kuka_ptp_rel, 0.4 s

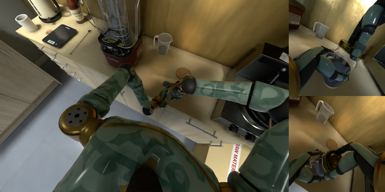R joints 114 9 56 107 -116 -62 110, 423 -13 123, 0 0 -100, 100 -1 0, 79, tips 13 -6 104, 18 85 106, 4 84 106. L joints 77 8 35 103 -22 87 39, 420 -10 57, 52 -81 -28, -84 -55 0, 65, tips 13 -2 105, 17 -79 106, 3 -79 105. Torso joints 744. Camera 108 28 610, 34 19 -92, 47 -88 0

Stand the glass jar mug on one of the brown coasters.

R: PTP_REL {A1 3.08, A2 9.30, A3 -7.29, A4 0.11, A5 1.54, A6 30.32, A7 -38.40}
R: GRIP(77.7)
L: GRIP(49.7)
